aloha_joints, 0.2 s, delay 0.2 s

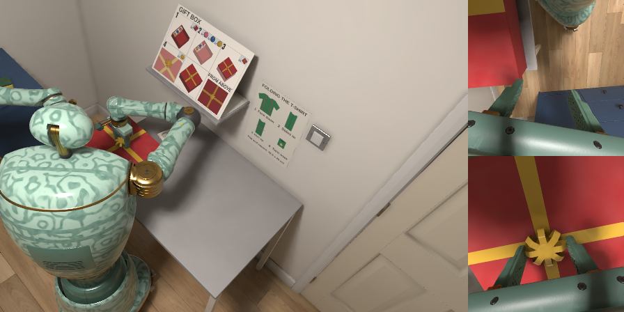R joints 107 30 -97 114 123 -101 -21, 442 -92 901, 0 0 -100, 70 71 0, 61. L joints 113 38 -94 124 -114 106 78, 407 127 949, 0 0 -100, -44 90 0, 70. Torso joints 240. Base. Camera -572 -334 2097, 62 -17 -77, -6 -98 16
[1.980, 0.665, -1.649, 2.163, -1.998, 1.843, 1.363, 0.64, 1.863, 0.529, -1.688, 1.988, 2.152, -1.769, -0.361, 0.55, 0.240, 0.000, 0.000, 0.000]

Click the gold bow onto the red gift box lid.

[1.979, 0.665, -1.649, 2.163, -1.998, 1.842, 1.363, 0.64, 1.866, 0.528, -1.687, 1.989, 2.156, -1.770, -0.358, 0.53, 0.240, 0.000, 0.000, 0.000]
